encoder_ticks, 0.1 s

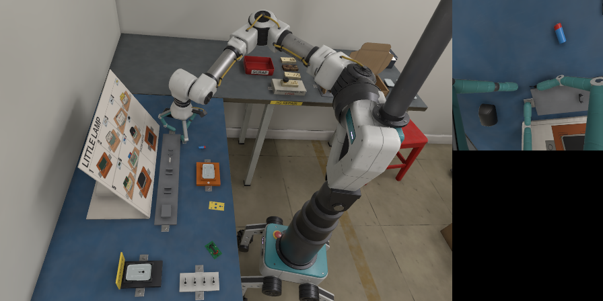R joints 102 40 -112 108 83 -77 11, 605 -194 -10, 7 -13 -99, 54 84 -7, 41, tips 0 -27 167, 23 14 168, -23 13 167. Torso joints 292. Base. Camera 393 627 864, 1 -67 -74, -98 -15 12
3204,2504,773,3275,2990,1170,2176,41,0,-27,167,23,14,168,-23,13,167,292,0,0,2048

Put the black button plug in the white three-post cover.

3199,2501,772,3270,2986,1174,2175,41,0,-28,167,24,14,168,-23,13,167,292,0,0,2048
